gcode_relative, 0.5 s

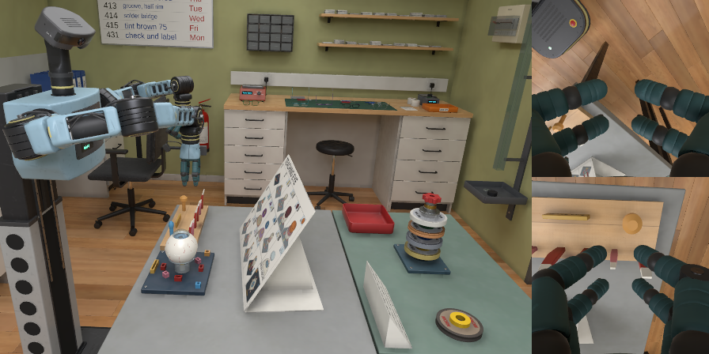R 412 83 138, -1 -2 -100, -7 100 -1, 24, tips 19 -20 132, 19 20 131, -19 20 131, -19 -20 131. L 335 344 202, 0 1 -100, 64 77 0, 20, tips 19 18 109, 19 -18 109, -19 -18 109, -19 18 109. Base. Camera 685 -1222 638, -1 94 -34, 100 3 3

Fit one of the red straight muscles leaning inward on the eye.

T1 G91 G1 X2.1 Y14.9 Z-12.5 A0.2 B0.3 C-1.0 S23.6
T2 G91 G1 X-0.1 Y-0.3 Z0.1 A0.0 B0.0 C0.0 S20.0
